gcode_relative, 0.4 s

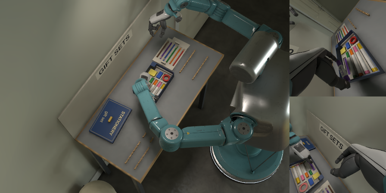R 635 -77 277, -9 33 -94, 97 26 0, 11, tips 15 28 125, 15 65 125, 7 43 74. L 643 121 81, 25 5 -97, -17 99 0, 52, tips 16 0 124, 15 -90 125, 6 -45 62. Base. Camera 194 831 1799, 22 -35 -91, -91 -40 -7

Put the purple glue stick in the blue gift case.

T1 G91 G1 X0.0 Y0.0 Z0.0 A0.0 B0.0 C0.0 S10.8
T2 G91 G1 X13.9 Y-29.7 Z-5.6 A-0.2 B-0.1 C-15.4 S37.1
T2 M100 (thumb) -1.0 0.5 0.7
